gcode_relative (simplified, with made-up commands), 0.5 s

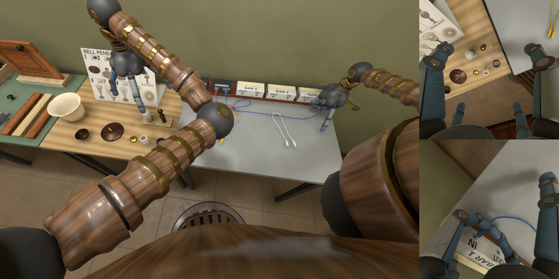R 586 -742 37, 11 -4 -99, 33 94 0, 0, tips 0 -9 163, 134 0 167, 0 10 163, -140 0 163. L 657 166 287, 0 0 -100, 0 -100 0, 195, tips 0 110 179, 110 0 179, 0 -110 179, -110 0 179. Base. Camera 100 -17 798, 47 -8 -88, -18 -98 0

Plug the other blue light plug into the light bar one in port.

T1 G91 G1 X2.4 Y-2.8 Z-1.3 A-0.3 B-1.4 C0.0 S0.4
